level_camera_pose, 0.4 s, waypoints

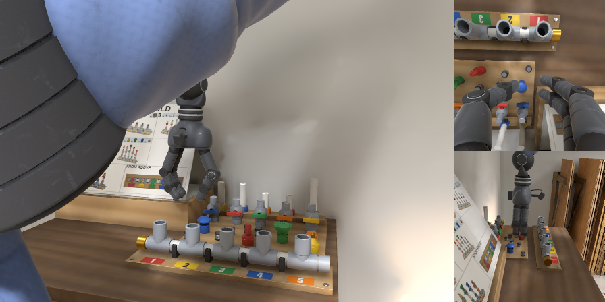R -94 218 848, -3 100 1, -94 -4 33, 37, tips 0 -30 176, 15 29 178, -15 29 178. Camera 1168, 0 14 99, 100 1 0
R477554462497600501406496533037t500500500i500500500m500500500

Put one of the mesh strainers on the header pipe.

R477562462497600501406497533037
